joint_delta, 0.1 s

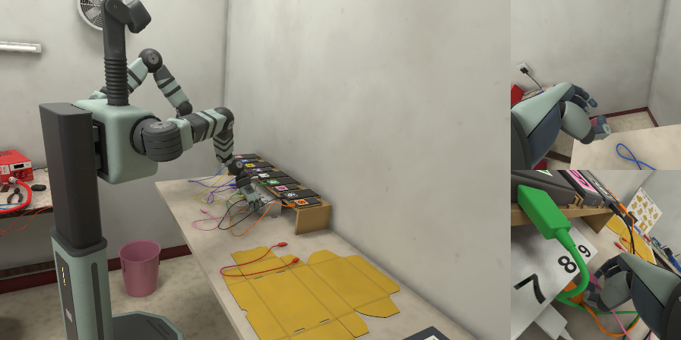R joints 100 -11 21 74 66 -24 95, 508 -220 21, 17 -9 -98, -27 -96 5, 4, tips 15 27 91, 15 50 92, 6 38 52, -8 37 47. L joints 137 -1 22 113 57 -2 100, 525 257 205, 50 0 -87, 0 -100 0, 11, tips 15 -23 90, 15 -56 92, 5 -37 62, -9 -34 55. Torso joints 752. Base. Camera -462 -1015 647, 72 61 -33, 66 -75 8

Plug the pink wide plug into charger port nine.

R500501498494497502496496t505517492i505482487m500500500r500500499 L498500499497500500499501t500500500m500500500r500500500 B500500500
